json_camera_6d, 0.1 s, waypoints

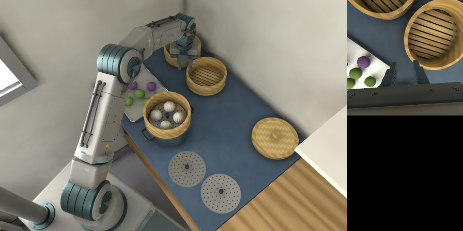R 49 -210 1178, 6 51 86, 99 9 -12, 34. Camera 1042, -5 -51 -86
{"arm": {"position": [0.049, -0.210, 1.178], "rotation": [0.135, -0.854, 0.503, 0.989, 0.087, -0.118], "gripper": 0.034}}

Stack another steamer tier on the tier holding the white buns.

{"arm": {"position": [0.059, -0.220, 1.221], "rotation": [0.142, -0.857, 0.495, 0.988, 0.095, -0.120], "gripper": 0.034}}
